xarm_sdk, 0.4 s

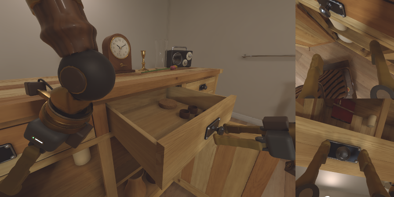R 471 -191 383, 64 65 -40, -71 70 0, 62. L 344 233 399, 2 62 -79, 100 -2 1, 100. Camera 180 8 588, 94 8 -33, 8 -100 0
right.set_servo_cartesian([470.6, -191.3, 382.6, 179.6, 66.2, -135.1])
right.set_gripper_position(524)
left.set_servo_cartesian([343.6, 233.4, 398.9, 179.0, -38.0, 89.4])
left.set_gripper_position(850)

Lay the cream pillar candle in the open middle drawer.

right.set_servo_cartesian([442.4, -219.4, 382.7, 179.6, 66.2, -135.1])
right.set_gripper_position(847)
left.set_servo_cartesian([343.9, 233.4, 398.9, 179.0, -38.0, 89.4])
